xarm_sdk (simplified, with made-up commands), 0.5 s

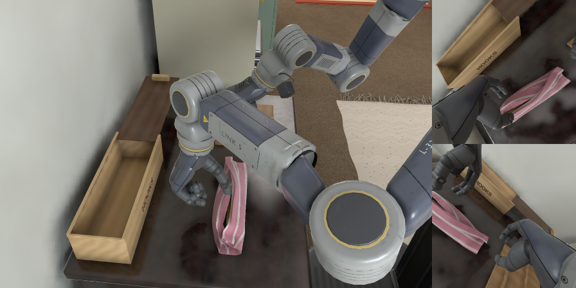R 464 -49 72, -1 0 -100, 99 11 -1, 34, tips 15 22 124, 24 71 125, 6 72 125, -10 40 66, -21 39 59. L 498 144 70, -55 3 -83, -83 6 55, 44, tips 15 -17 124, 24 -76 125, 6 -76 125, -10 -40 66, -21 -39 59. Base. Camera 443 651 626, 7 -76 -64, -100 -10 0
right.set_servo_cartesian([464.4, -49.4, 72.1, -179.6, 0.0, 96.4])
right.set_gripper_position(302)
right.move_thumb(15.1, 22.2, 124.3)
right.move_index(24.1, 71.1, 125.1)
right.move_middle(6.4, 71.6, 125.4)
right.move_ring(-10.1, 40.2, 66.0)
right.move_little(-21.5, 39.3, 59.3)
left.set_servo_cartesian([497.5, 144.3, 69.7, 146.5, -0.7, -94.0])
left.set_gripper_position(387)
left.move_thumb(15.1, -17.5, 124.1)
left.move_index(23.7, -76.4, 125.1)
left.move_middle(6.3, -76.1, 125.0)
left.move_ring(-9.8, -40.1, 65.8)
left.move_little(-21.5, -38.8, 59.5)
base.move(0.0, 0.0, 0.0)

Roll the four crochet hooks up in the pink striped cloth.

right.set_servo_cartesian([464.2, -49.2, 72.2, -179.6, 0.1, 96.5])
right.move_thumb(15.2, 22.1, 124.3)
right.move_index(24.1, 71.1, 125.0)
right.move_middle(6.4, 71.6, 125.3)
right.move_ring(-10.1, 40.2, 65.6)
right.move_little(-21.2, 39.3, 59.4)
left.set_servo_cartesian([491.6, 145.4, 32.2, 143.8, -0.2, -93.5])
left.set_gripper_position(389)
left.move_thumb(15.2, -17.2, 124.1)
left.move_middle(6.3, -76.2, 125.0)
left.move_ring(-9.9, -40.0, 65.5)
left.move_little(-20.9, -38.9, 59.3)
